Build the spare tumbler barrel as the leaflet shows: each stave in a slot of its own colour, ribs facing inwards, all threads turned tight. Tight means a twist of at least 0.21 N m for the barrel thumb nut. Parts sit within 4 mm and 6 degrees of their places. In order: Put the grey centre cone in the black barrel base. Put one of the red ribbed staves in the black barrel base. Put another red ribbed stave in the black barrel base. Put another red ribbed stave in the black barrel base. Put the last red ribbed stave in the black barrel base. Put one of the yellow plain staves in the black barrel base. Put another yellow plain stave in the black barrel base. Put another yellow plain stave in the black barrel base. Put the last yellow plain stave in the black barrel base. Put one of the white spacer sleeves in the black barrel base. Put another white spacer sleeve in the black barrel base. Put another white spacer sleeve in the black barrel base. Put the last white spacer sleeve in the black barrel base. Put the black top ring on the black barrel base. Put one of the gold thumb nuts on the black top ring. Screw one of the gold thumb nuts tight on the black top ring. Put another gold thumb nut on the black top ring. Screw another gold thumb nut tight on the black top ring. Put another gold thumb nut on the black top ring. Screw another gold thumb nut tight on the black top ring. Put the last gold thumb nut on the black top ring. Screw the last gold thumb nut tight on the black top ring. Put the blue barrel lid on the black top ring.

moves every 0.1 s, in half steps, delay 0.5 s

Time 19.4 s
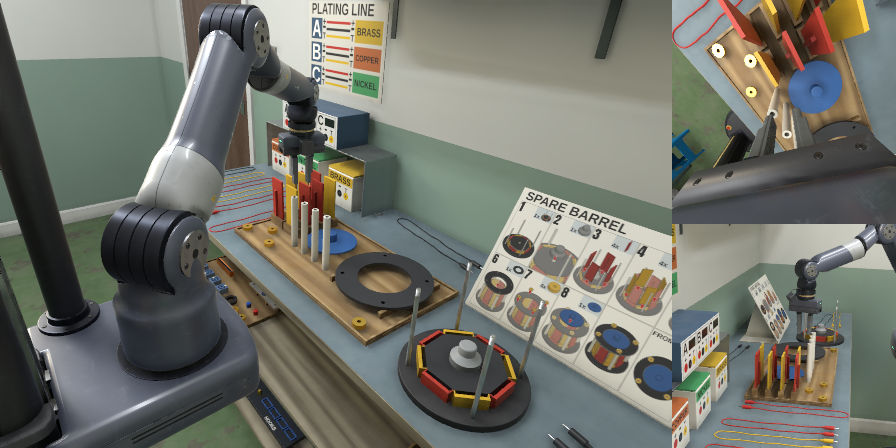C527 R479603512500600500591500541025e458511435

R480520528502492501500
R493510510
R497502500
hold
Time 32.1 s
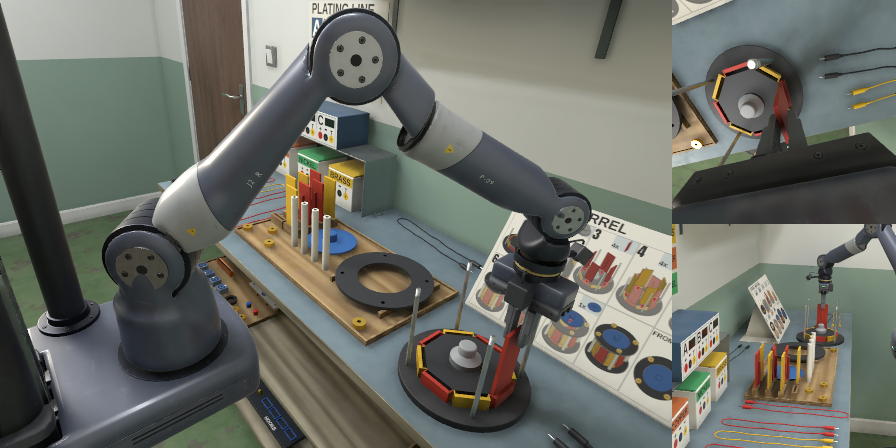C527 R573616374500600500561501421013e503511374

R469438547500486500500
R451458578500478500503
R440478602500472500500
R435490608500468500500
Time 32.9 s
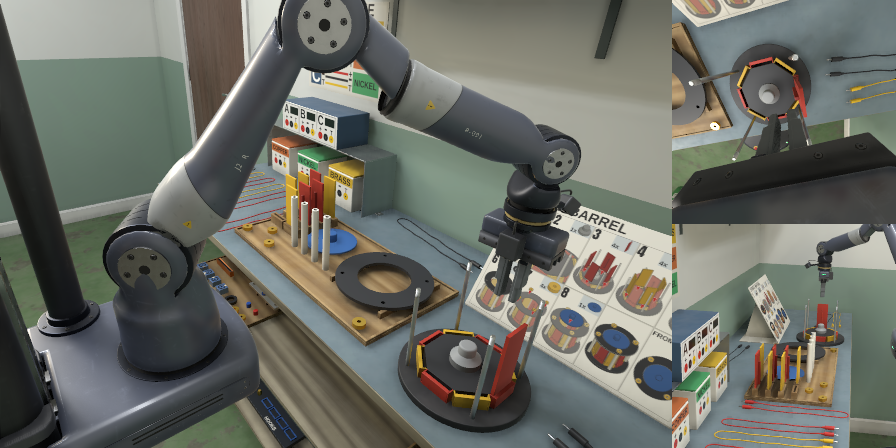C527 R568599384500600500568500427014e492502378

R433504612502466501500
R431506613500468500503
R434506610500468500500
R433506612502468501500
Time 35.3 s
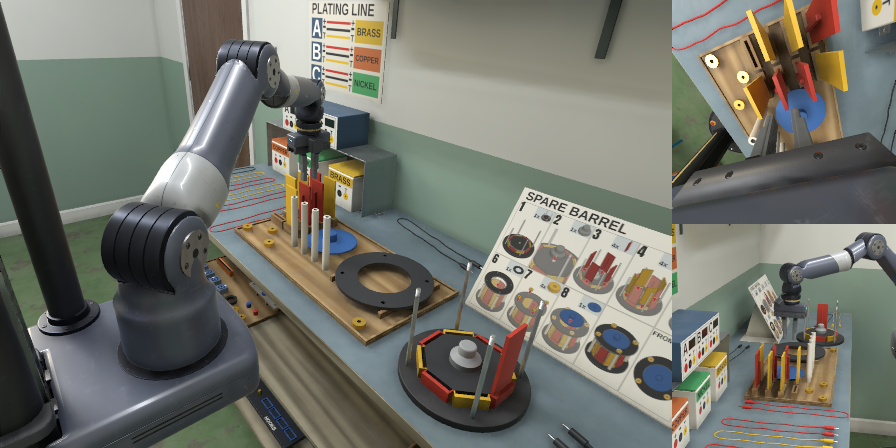C527 R485606526500600500582500557022e461526447

hold
hold
R502498494
hold
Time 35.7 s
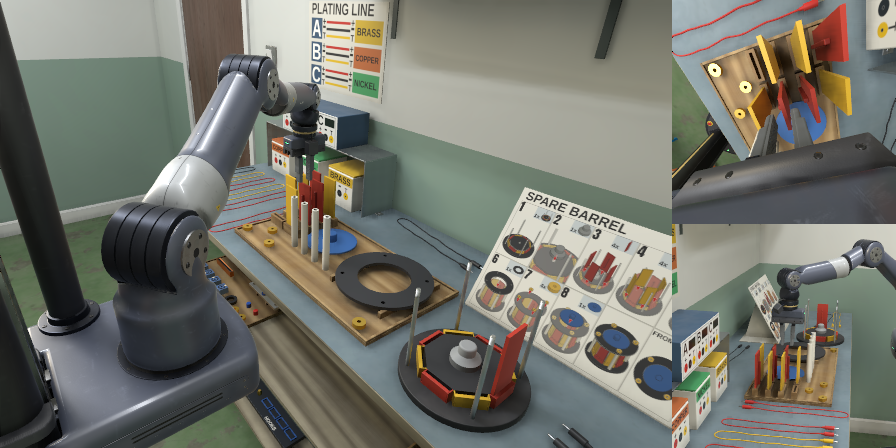C527 R482609530500600500580500560022e460531450

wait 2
R501514498
R504530498
R502538497
R501532498
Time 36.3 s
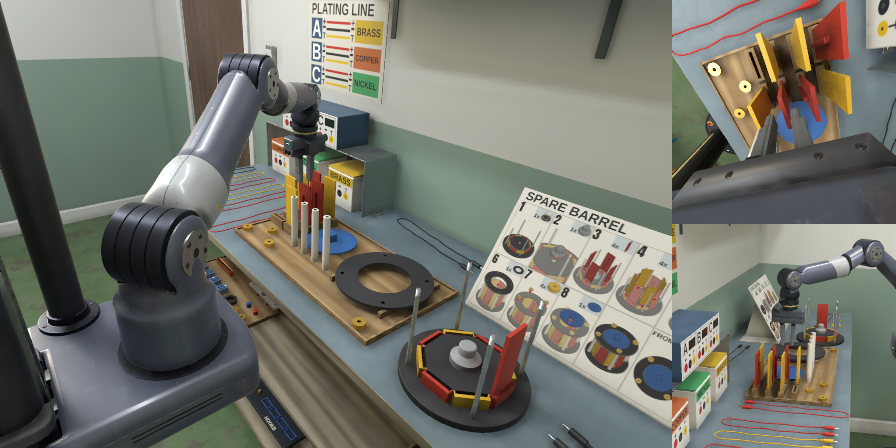C527 R482609529500600500580500560022e460530450

R500518497
hold
hold
R500498497500500500478
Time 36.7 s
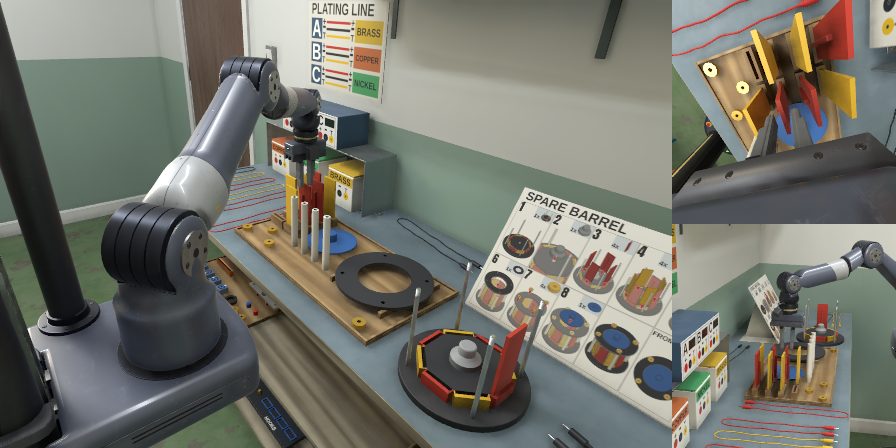C527 R483614529500600500580500560022e461532451

hold
hold
hold
hold
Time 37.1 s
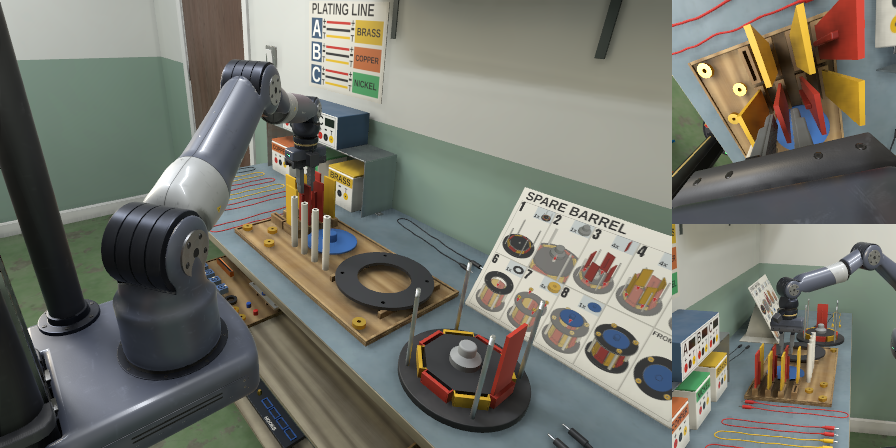C527 R483617530500600500580500560022e461533452

hold
hold
hold
R500478497
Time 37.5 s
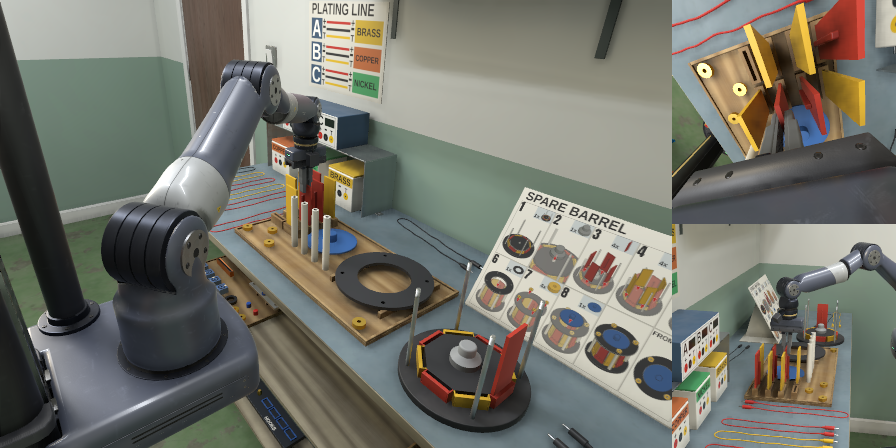C527 R483617530500600500580500560005e461533452

R500458497
R500440497
R500428497
R500406497
R500388497
R501388496
R504398491
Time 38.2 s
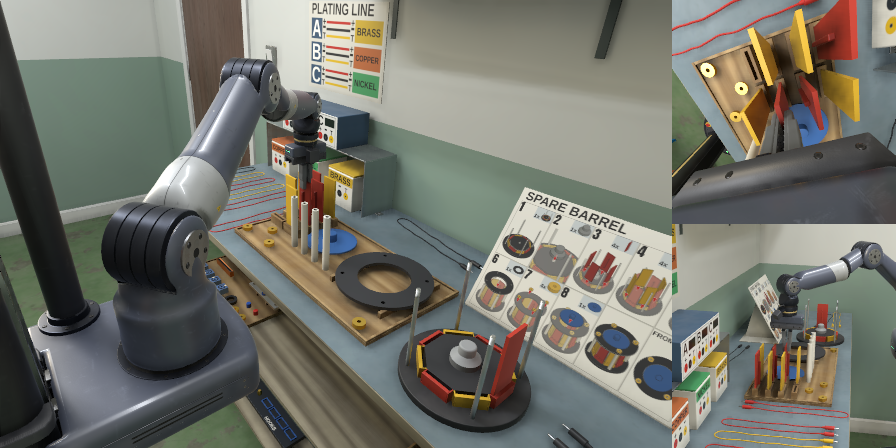C527 R483613530500600500580500560005e461532451

R519416470
R537436445
R558456419
R570476402
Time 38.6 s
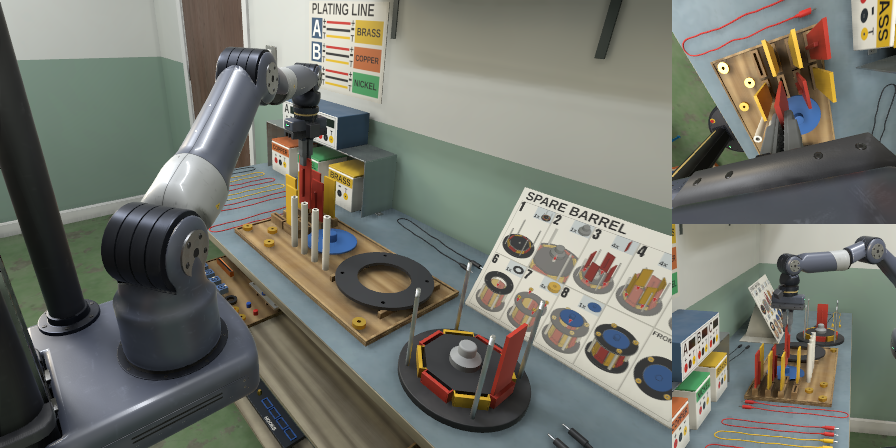C527 R483594530500600500580500560005e460527448

R574486396
R575490394
R574490396498498499500
R574490396
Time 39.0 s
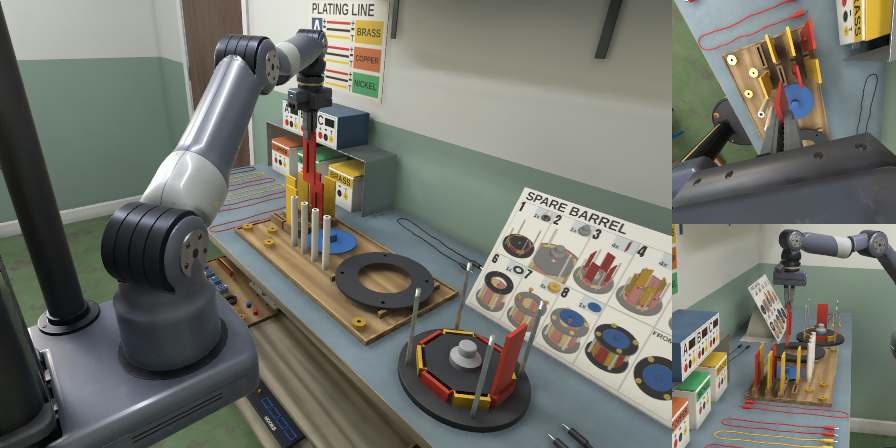C527 R487576524500600500580500560005e461520443

R575490394
R577490393
R576490397
R576492397
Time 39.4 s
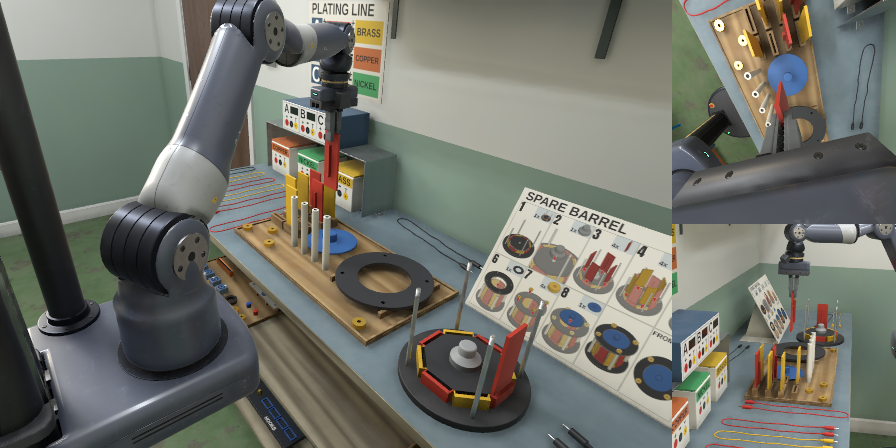C527 R503572502499600500580500560005e465506427

R575492394
R575490394
R575490394
R575492394
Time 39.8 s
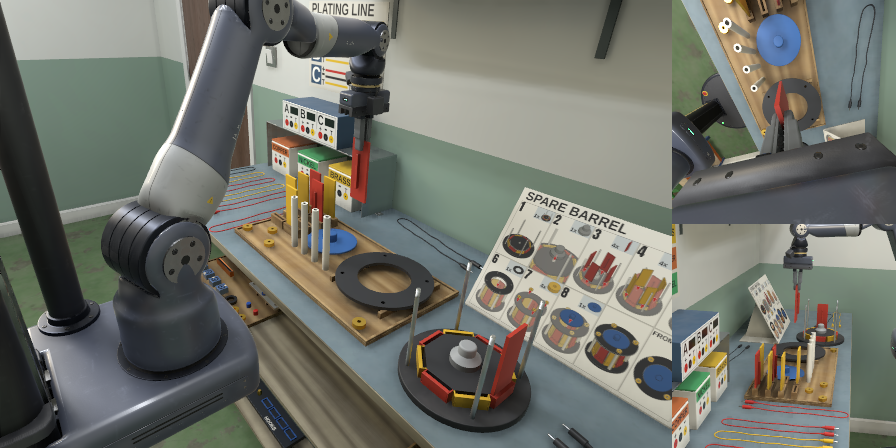C527 R519571480500600500580500560005e469499413

R574492396
R574492396
R574494396
R577496395
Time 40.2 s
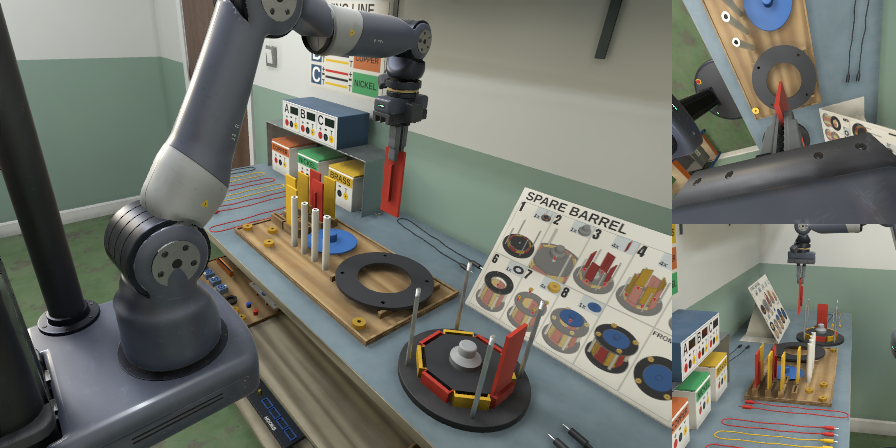C527 R536569457499600500580500560005e473496403

R575498399
R571502401498500499500
R562504414
R549504427
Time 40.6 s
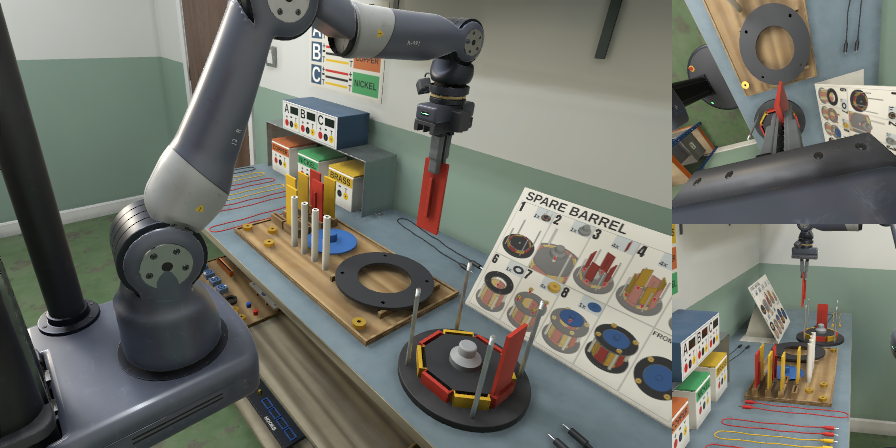C527 R552568435499600500580501560005e479496395

R537502445
R524500466
R512498484
R502498494
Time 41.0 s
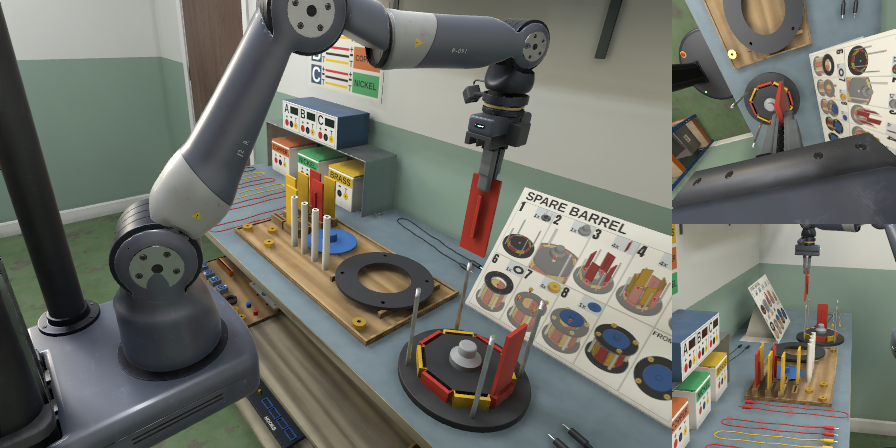C527 R568568413499600500580501560005e488500389

hold
hold
hold
hold
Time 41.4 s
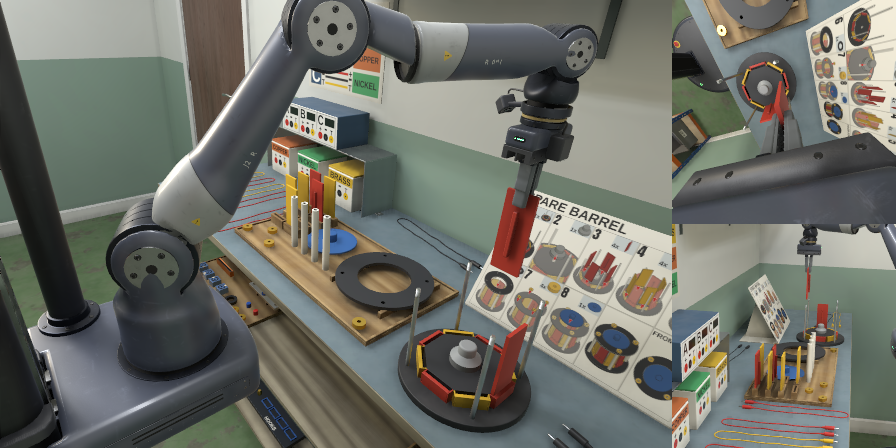C527 R577568401499600500580501560005e495504385

R497498500
R496498502
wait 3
R498520496
R498544496
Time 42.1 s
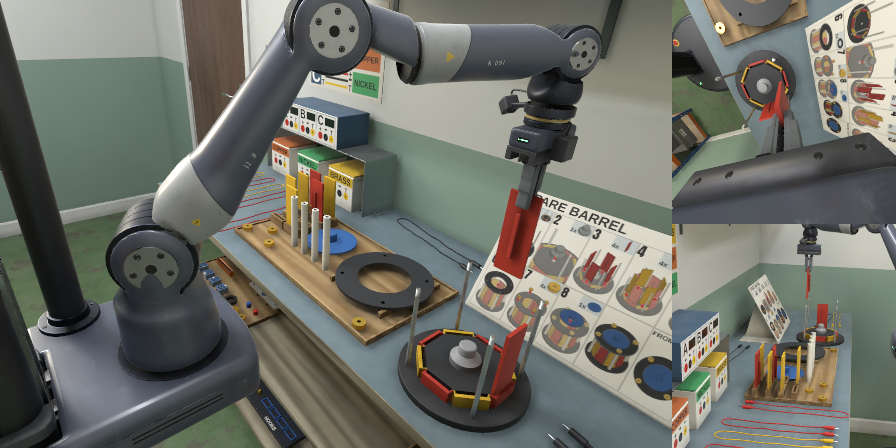C527 R577568400499600500580501560005e495505384

R500574497
R500598497
R500610497
R498606499
R498592499
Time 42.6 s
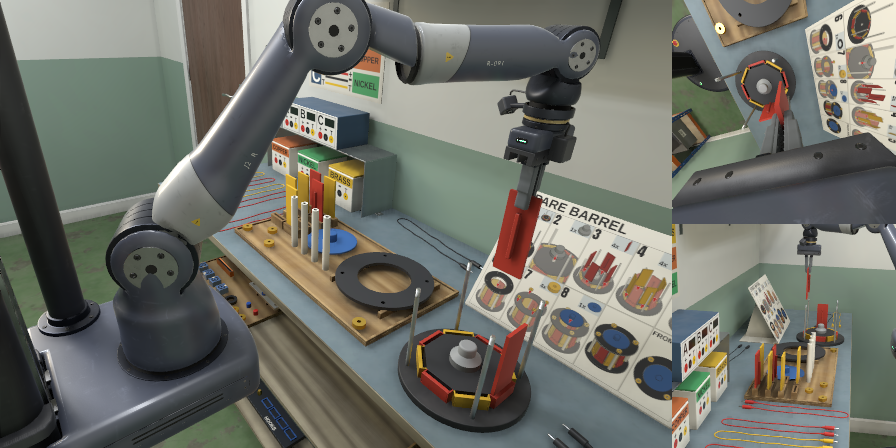C527 R577570400499600500580501560005e495504385

R498570499
R498548499
R496532499
R497512500
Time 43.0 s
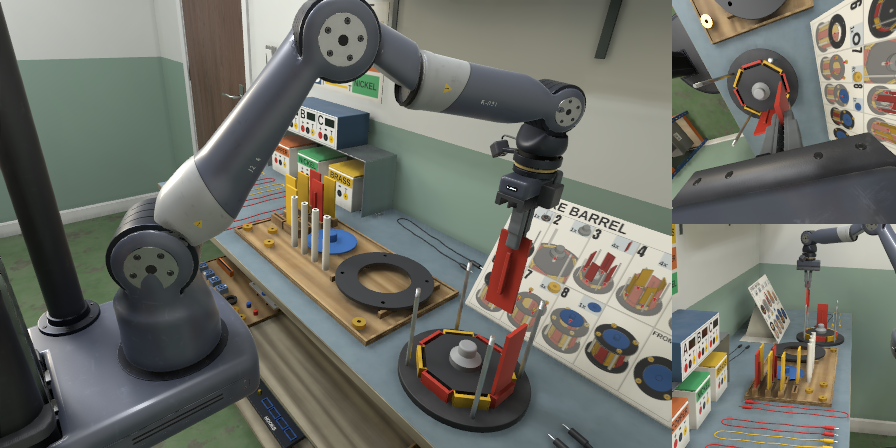C527 R577590400499600500580501560005e498507385

hold
R498498499
hold
hold
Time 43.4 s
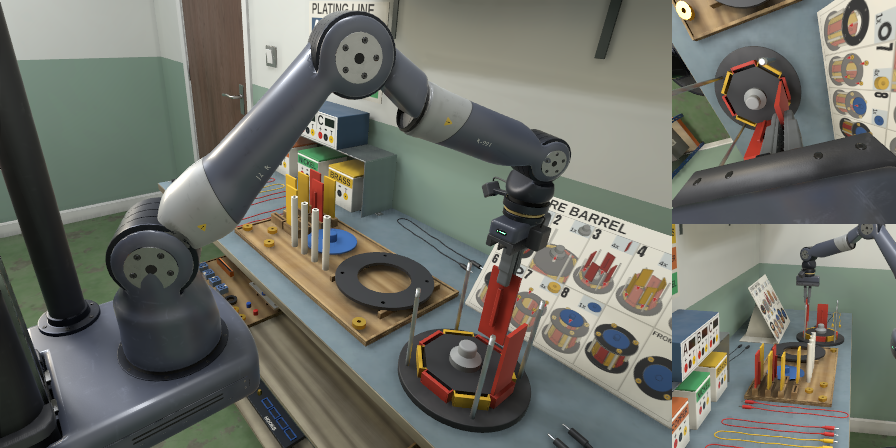C527 R577607400499600500580501560005e503512386

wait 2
R498502499
R498504499502500501500
R498504499
R498504499
R498506499
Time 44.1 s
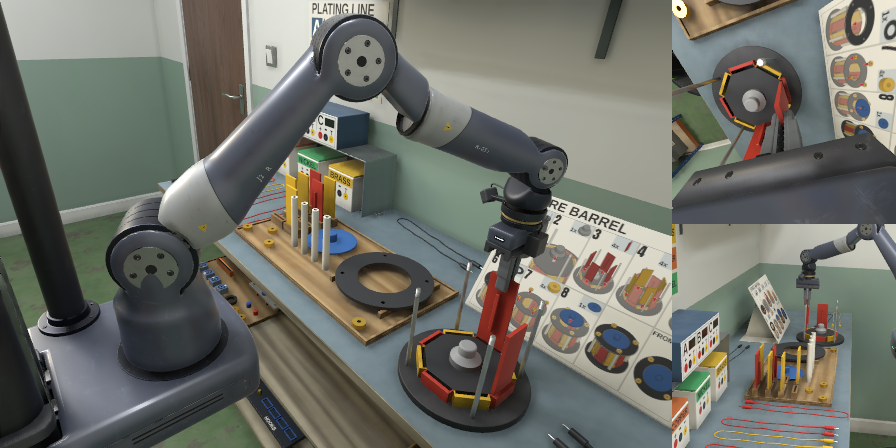C527 R577609400499600500580501560005e503512386

R498508499
R498508499
R498508499
R498508499
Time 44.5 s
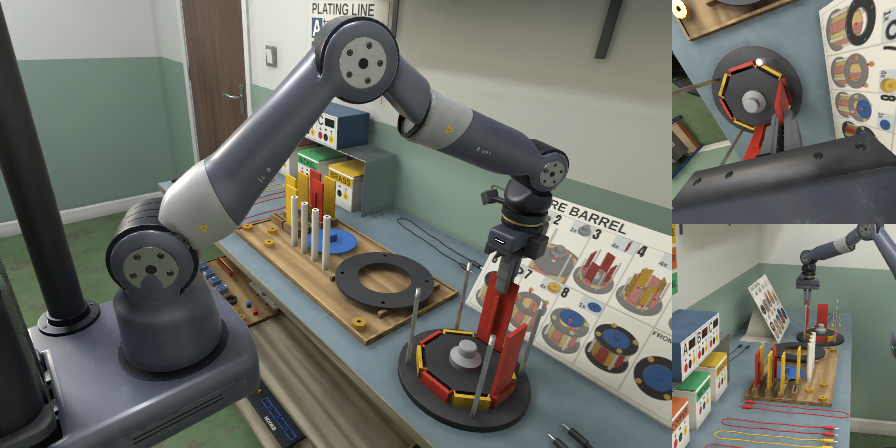C527 R577610400499600500580501560005e504513386

R498508499
R498508499
R498508499
R498508499
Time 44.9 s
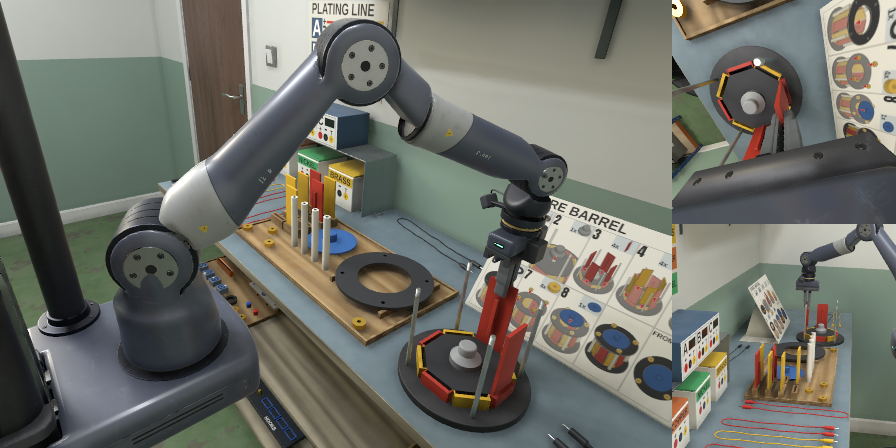C527 R577612400499600500580501560005e504513386

R498508499
R497510500
R497506500
hold
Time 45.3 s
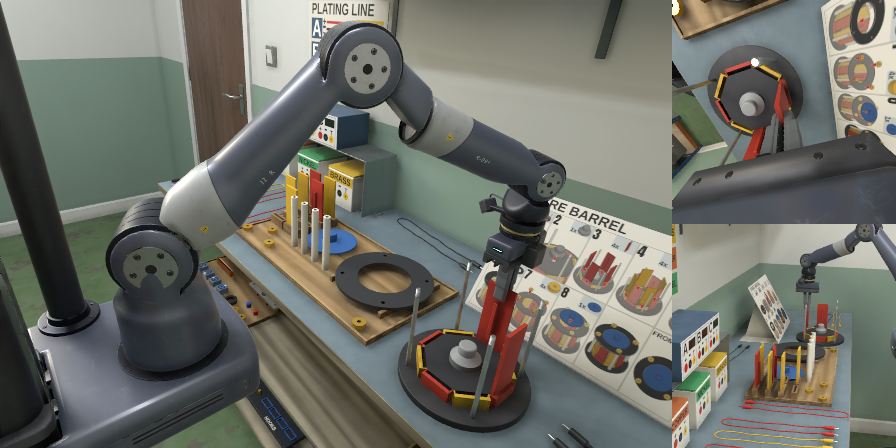C527 R577614400499600500580501560005e505514386

R498498499
hold
hold
hold
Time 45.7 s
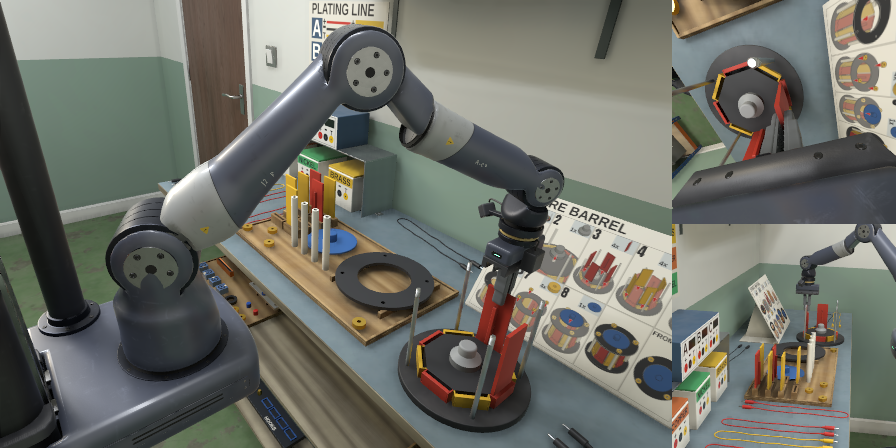C527 R577616400499600500580501560005e506515386

hold
hold
R498498499500500500510
R498498499500500500508
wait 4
R498480499
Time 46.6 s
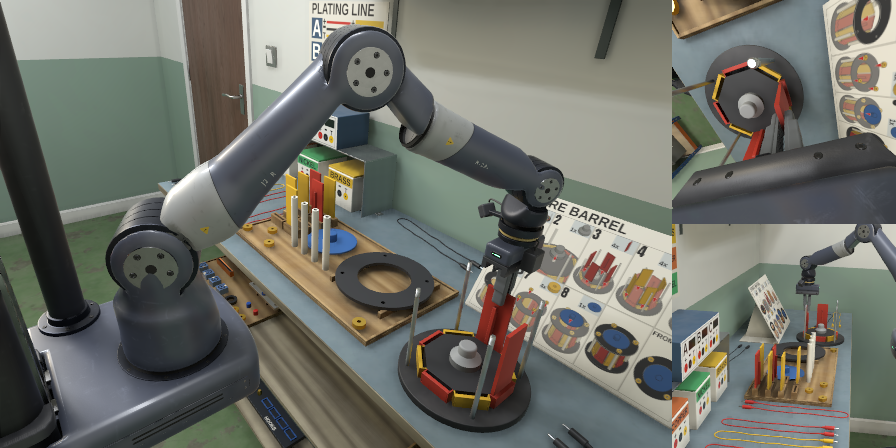C527 R577616400499600500580501560010e506515386

R497458500
R496436502
R492428511
R478436538
R463452569500500500503
R451472593
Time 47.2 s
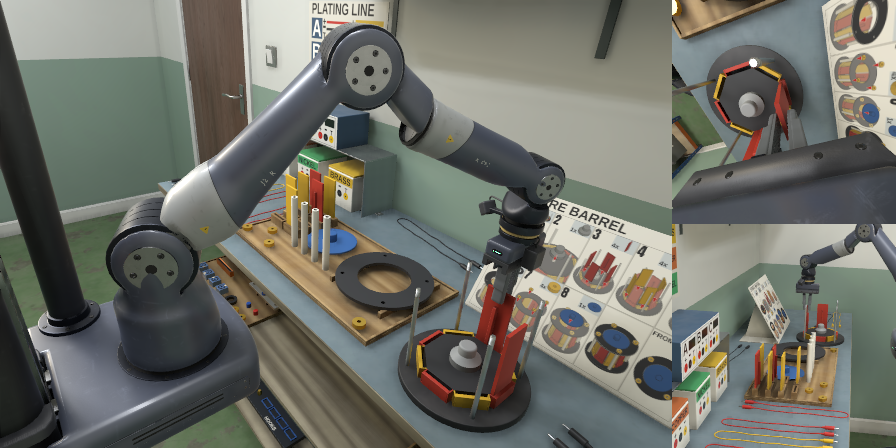C527 R577613400499600500580501560013e505515386

R443488604
R441496610
R442500609
R442502609
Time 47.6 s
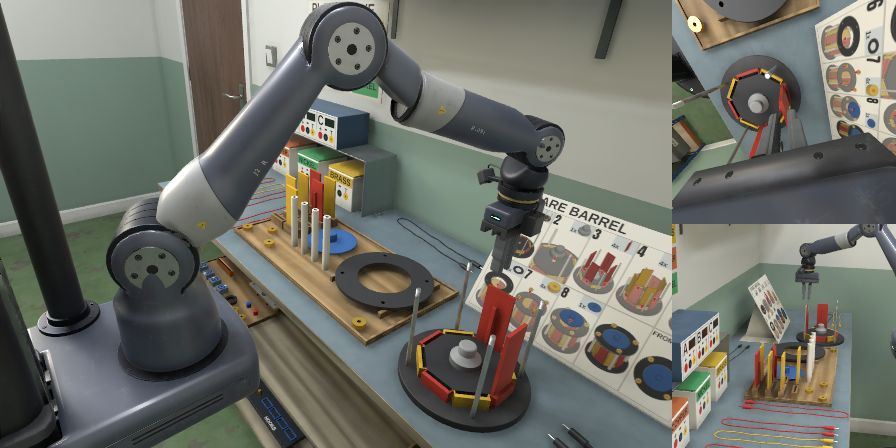C527 R574600406499600500580501560013e500509387

R441502610501500498503
R441502610
R442504609
R442504609
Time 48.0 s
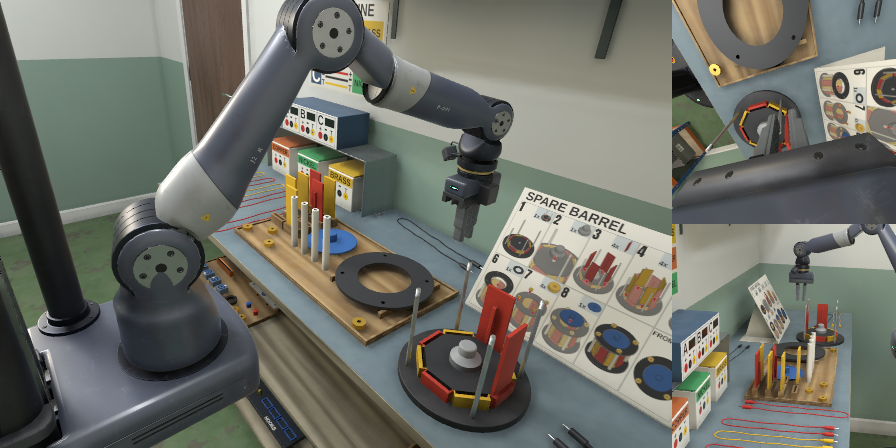C527 R563597429499600500580501560016e493506396

R443504607
R442502609
R442502609
R442502609
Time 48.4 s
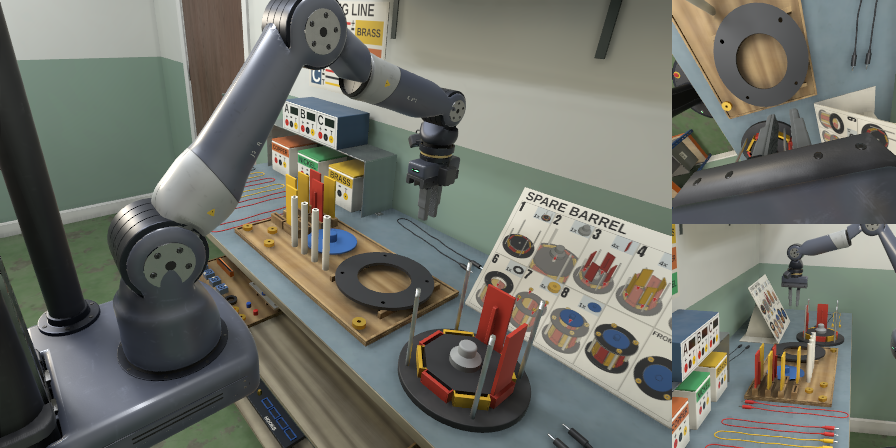C527 R550598453500600500580500560019e487506407

R442504609502500501503
R443504607
R446504599
R453502587
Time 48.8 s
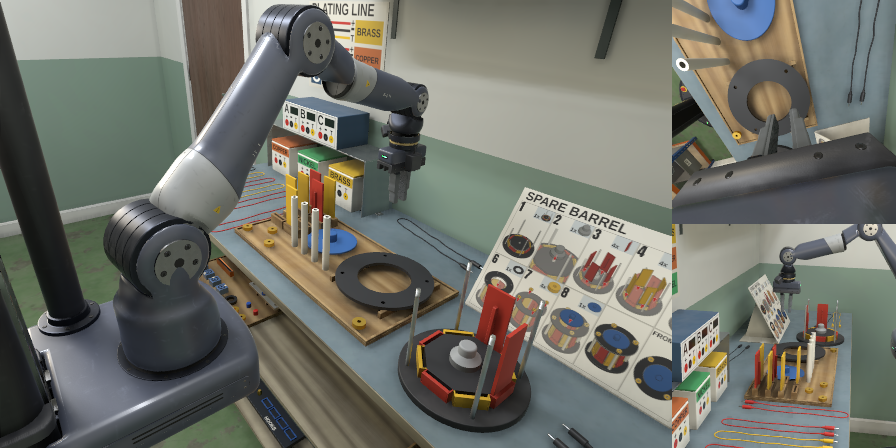C527 R538599477500600499580500560019e484510419

R461502573
R471500551
R481500533
R491498516
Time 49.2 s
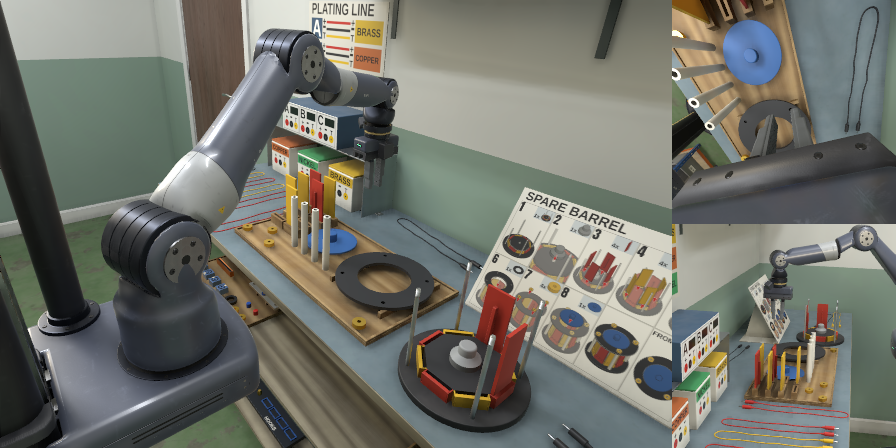C527 R526600501500600500580500560022e480519432

hold
hold
hold
hold
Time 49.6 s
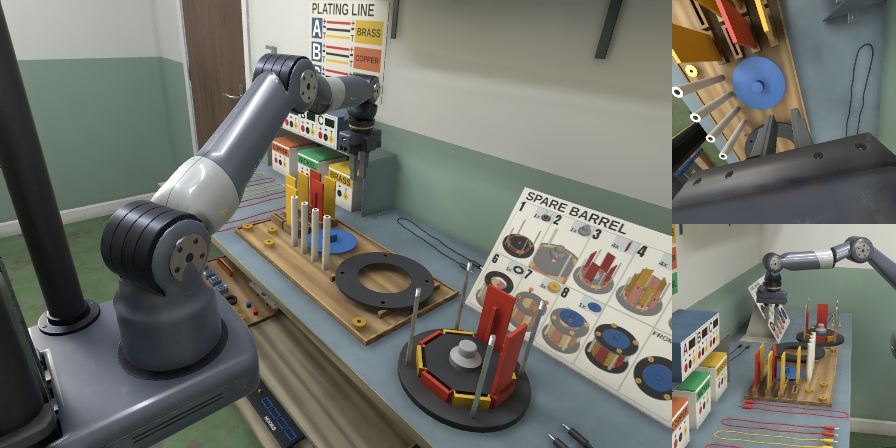C527 R519601515500600500580500560022e478529442

hold
R502498494
hold
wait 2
B500501500
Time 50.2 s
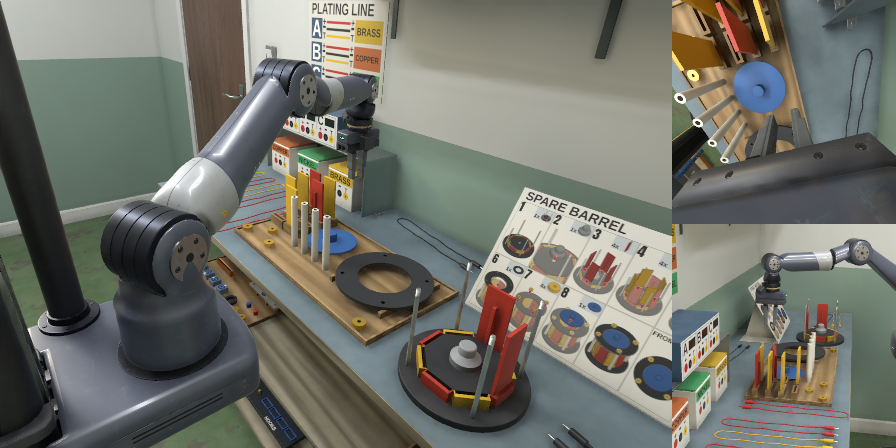C527 R518601517500600500580500560022e477531444

B500508500
B501520500
B501534499
B501546499
B501554499
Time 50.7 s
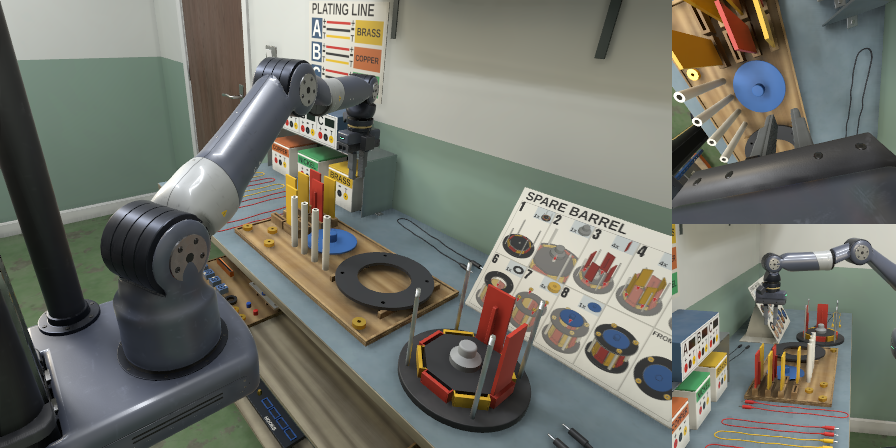C527 R518601517500600500580500560022e477531443

B502558499
B502559499
B502557499
B501551499
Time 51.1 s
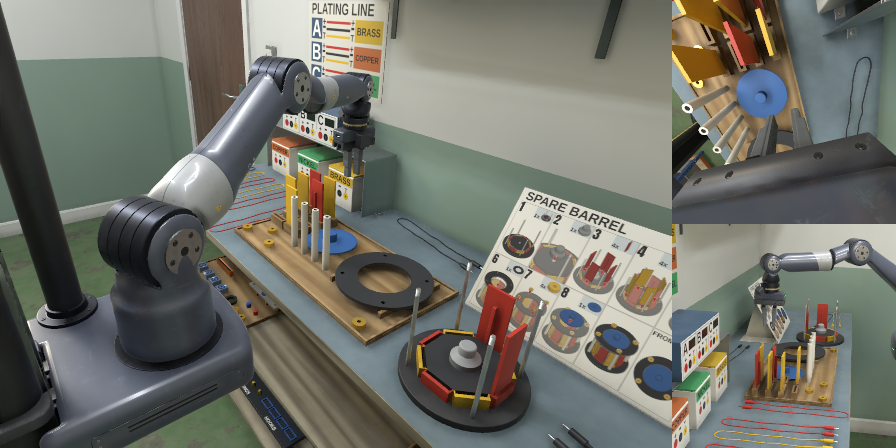C527 R514601523500600500580500560022e473531450

B501540499
B501527499
B500512500
hold
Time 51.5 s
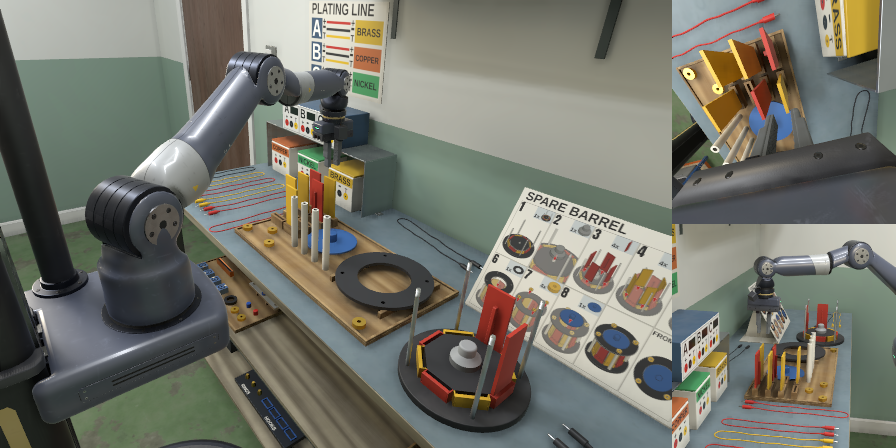C527 R500601543500600500580500560022e459531470

hold
hold
hold
hold
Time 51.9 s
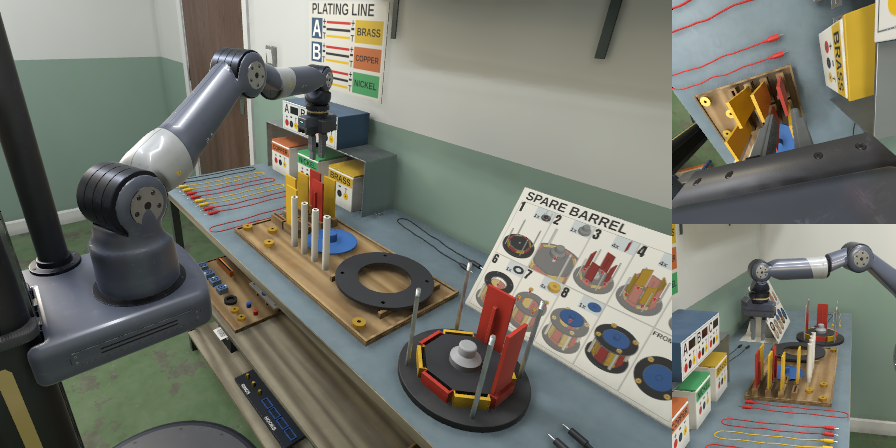C527 R490601558500600500580500560022e449531484

hold
R500518497
R498540499
R498552499
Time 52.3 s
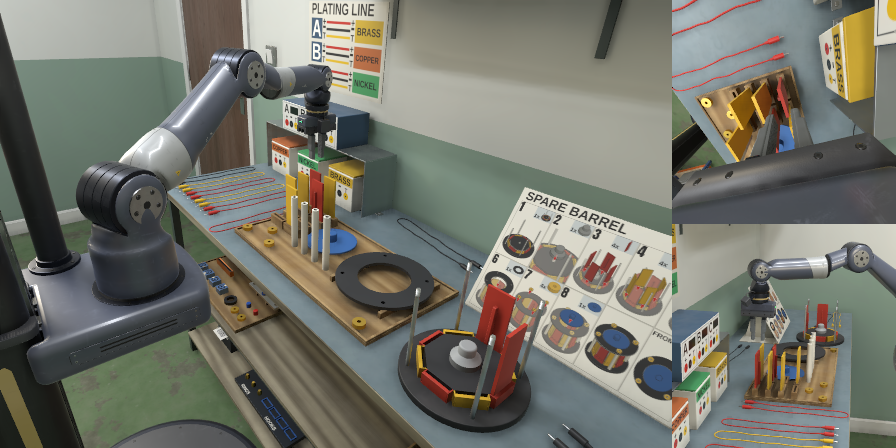C527 R490601558500600500580500560022e448531485

R500552497
R500546497
R500538497
R500520497
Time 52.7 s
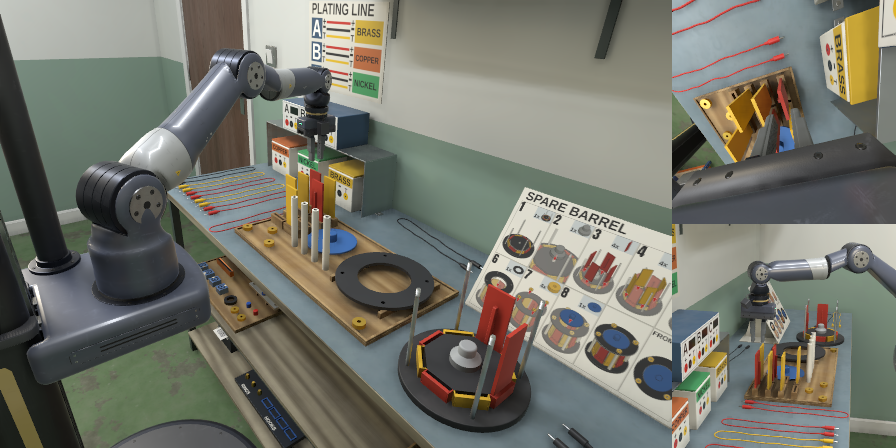C527 R490604558500600500580500560022e448531485

hold
hold
R500498497500500500478
hold
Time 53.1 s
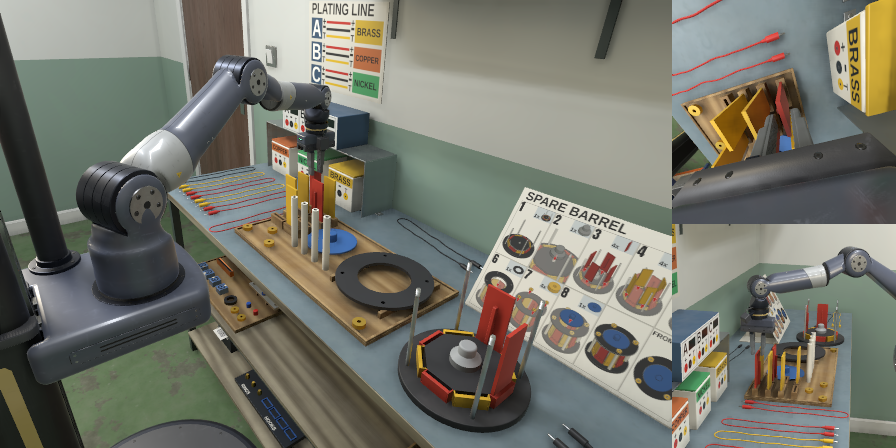C527 R490615558500600500580500560022e449535486

hold
hold
hold
hold
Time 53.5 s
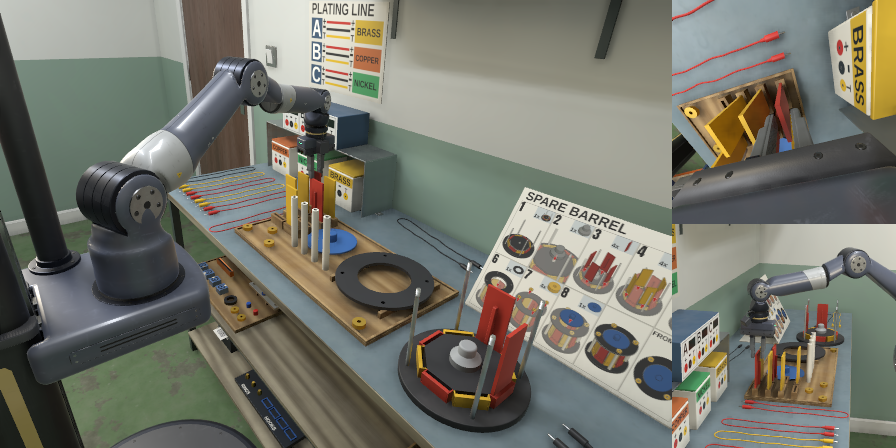C527 R490617558500600500580500560022e449535487

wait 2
R500478497
R500456497
R500438497
R500428497
R500408497
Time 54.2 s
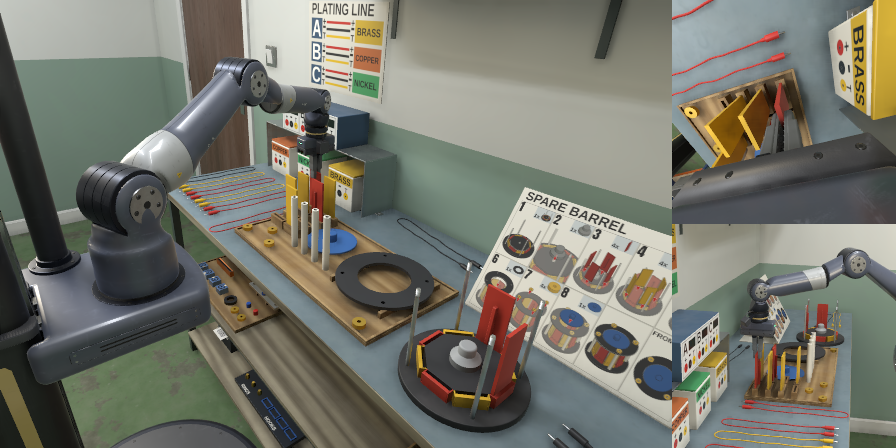C527 R489617558500600500580500560005e449536487

R500388497
R499388494
R502398487500504500500
R511416464500516500500
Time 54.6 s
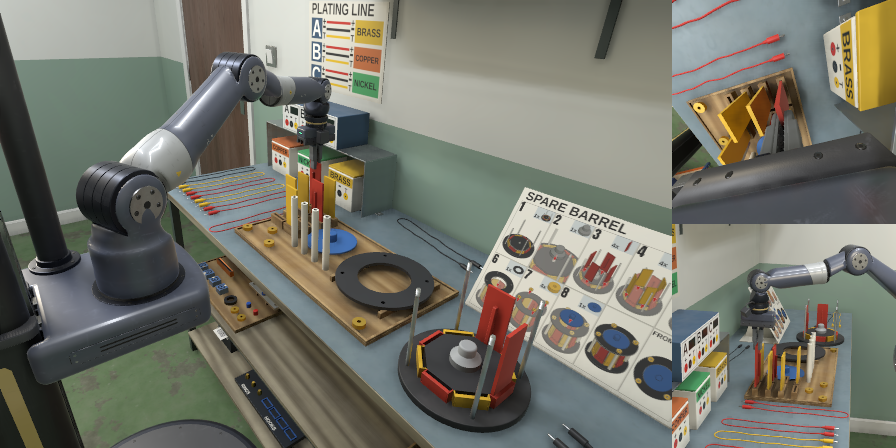C527 R490607558500600500580500560005e449533486

R520436433500532500500
R530460403500546500500
R536478383500556500500
R539488376499560502500
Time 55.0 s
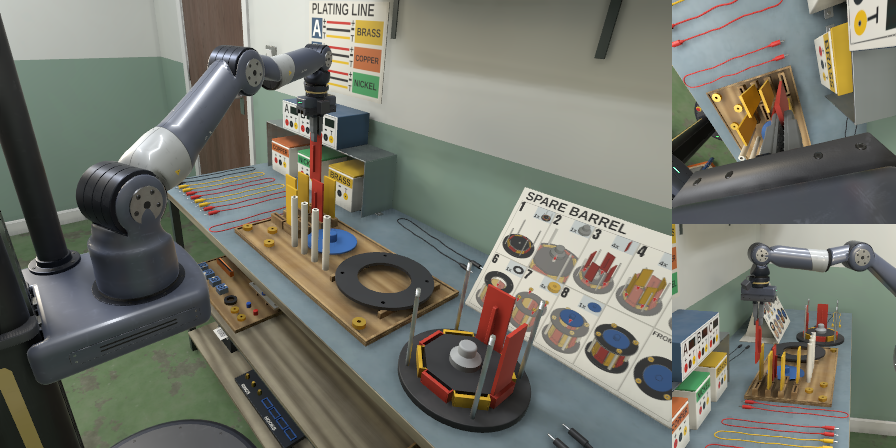C527 R490585558500600500580500559005e448530484

R539492376499560502500
R539492376500560500500
R539492376500560500500
R539492376500560500500
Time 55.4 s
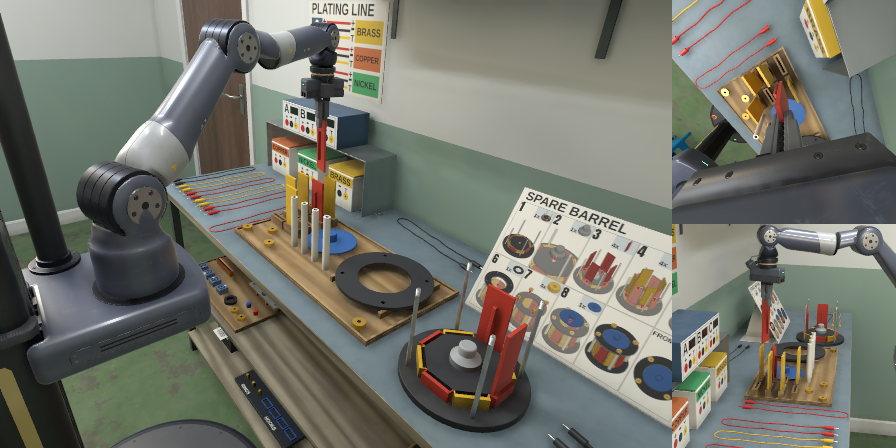C527 R495573542500600500593500536005e447517474

R539492376500562500500
R538492375498562499500
R538492375497560500500
R539492376499560502500
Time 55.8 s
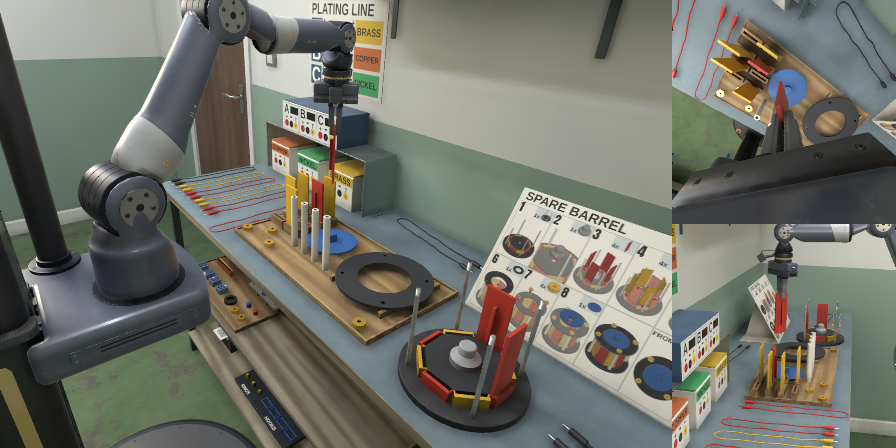C527 R503572515500600500600500491005e446503456

R539494376500560500500
R539494376498560499500
R538492377498560499500
R538494377500560500500
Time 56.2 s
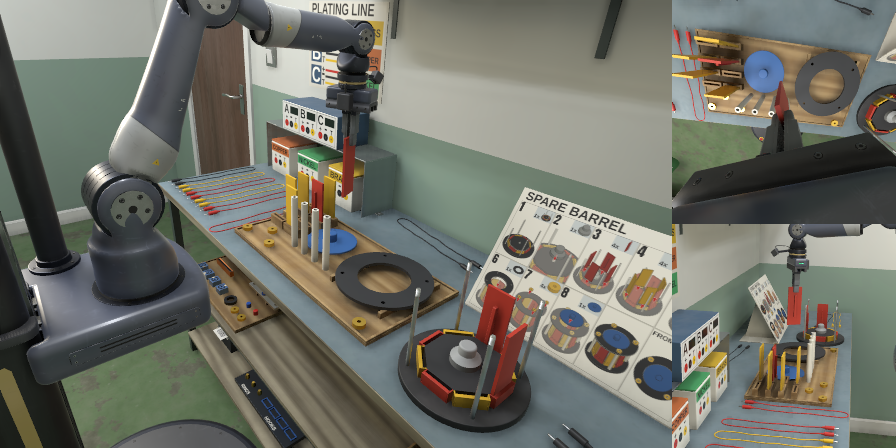C527 R512571489500600500585500447005e444495442

R539494376500562500500
R539492376499562502500
R539492376497560500500
R539494376498560499500
